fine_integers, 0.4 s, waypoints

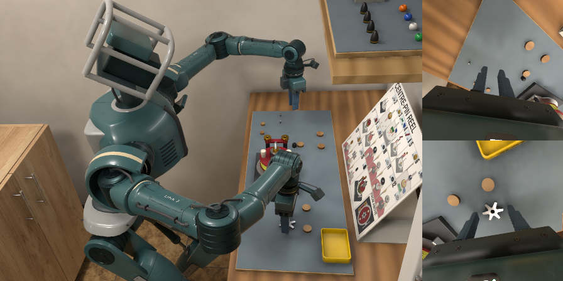R 455 -122 38, 0 0 -100, -17 -98 0, 64. L 479 368 104, 0 -1 -100, 34 -94 1, 24. Base. Camera 452 -965 976, -17 78 -60, 99 13 -11
45457,-12219,3826,-31277,2750,-49,6382,47885,36823,10359,30841,5417,-102,2426,0,0,0

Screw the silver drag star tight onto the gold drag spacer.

45421,-12179,2639,-31277,2629,-70,3882,47877,36821,10366,30840,5417,-100,2426,-16,-20,0
